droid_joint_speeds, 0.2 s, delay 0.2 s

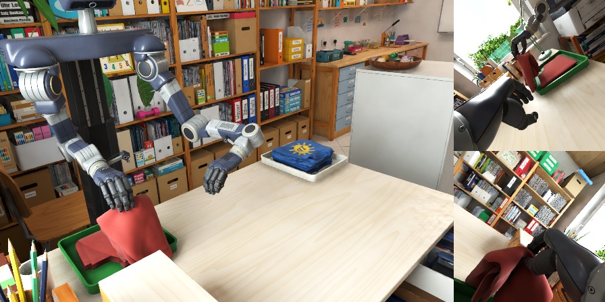R joints 47 -22 -43 115 1 -22 -16, 514 -167 210, 63 -2 -78, 77 -3 63, 2, tips 16 41 123, 21 59 126, 4 57 126, -13 51 122, -28 51 109. L joints 25 38 -22 57 73 -98 -93, 529 134 143, -1 -38 -93, 3 93 -38, 27, tips 15 -26 124, 21 -67 125, 4 -68 125, -13 -68 122, -27 -70 109. Torso joints 632. Base. Camera 1348 -528 717, -69 62 -38, 68 73 -5

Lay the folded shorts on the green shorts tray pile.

[-0.46, -0.08, 0.44, -0.16, 0.23, 0.41, -0.16, 1.00, 0.000, 0.000, 0.000, 0.000, 0.000, 0.000, 0.000, 0.000, 0.000, 0.000, 0.000, 0.000, 0.000, 0.000, 0.000, 0.00, 0.00, 0.00, 0.00, 0.00, 0.00, 0.00, 0.73, 0.000, 0.000, 0.000, 0.000, 0.000, 0.000, 0.000, 0.000, 0.000, 0.000, 0.000, 0.000, 0.000, 0.000, 0.000, 0.000, 0.000, 0.000, 0.00]
